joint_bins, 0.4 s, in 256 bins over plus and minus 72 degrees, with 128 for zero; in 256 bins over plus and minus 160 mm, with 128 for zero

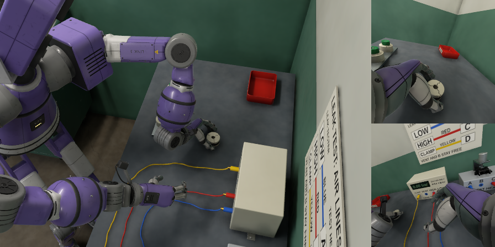R joints 130 15 -133 103 154 17 15, 482 145 933, -25 73 -64, 95 32 0, 57, tips 15 10 124, 24 82 125, 6 83 125, -10 40 66. L joints -54 138 23 112 -128 87 50, 422 431 821, 57 43 -70, 60 -80 0, 70, tips 15 -4 124, 24 -89 126, 6 -89 125, -10 -40 66. Torso joints 421. Base. Camera 904 -281 1937, -41 48 -77, 76 65 0

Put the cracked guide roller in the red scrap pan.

128 128 128 128 128 128 128 153 128 128 128 128 128 128 128 128 128 128 128 128 128 128 128 128 128 128 128 152 128 122 128 128 132 128 128 134 128 128 128 128 128 128 128 128
